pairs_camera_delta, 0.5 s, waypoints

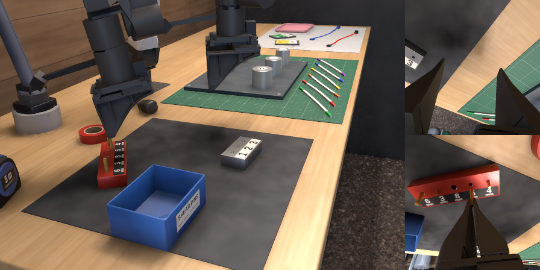R -166 -6 705, 20 88 43, -19 -40 90, 4. L 17 -115 817, 6 92 39, -1 -39 92, 75. Camera 1190, -3 -91 -41

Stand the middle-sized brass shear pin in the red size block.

R: position x=+0 y=+3 z=+1 rotation rx=-0.4 ry=-0.5 rz=+1.1 grip=-4 | L: position x=+0 y=+0 z=+0
